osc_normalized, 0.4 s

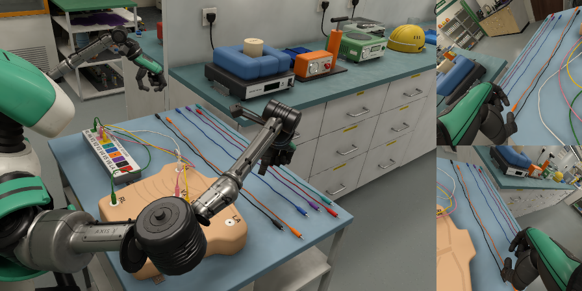R 634 -273 985, -16 2 -99, 83 54 -13, 5, tips 18 32 106, 18 61 107, 6 43 74, -10 40 66, -21 39 59. L 606 307 982, -7 -2 -100, -89 46 5, 5, tips 18 -32 106, 18 -62 107, 6 -43 74, -9 -40 66, -21 -39 59. Base. Camera 95 -792 1523, 51 68 -53, 82 -57 5

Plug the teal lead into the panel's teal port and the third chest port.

[0.476, -0.135, -0.153, -0.351, -0.231, -0.159, 0.89, 0.000, 0.000, 0.000, 0.000, 0.000, 0.000, 0.000, 0.000, 0.000, 0.000, 0.000, 0.000, 0.000, 0.000, 0.000, 0.564, 0.097, -0.128, 0.402, -0.203, 0.076, 0.89, 0.000, 0.000, 0.000, 0.000, 0.000, 0.000, 0.000, 0.000, 0.000, 0.000, 0.000, 0.000, 0.000, 0.000, 0.000, 0.000, 0.000, 0.000]
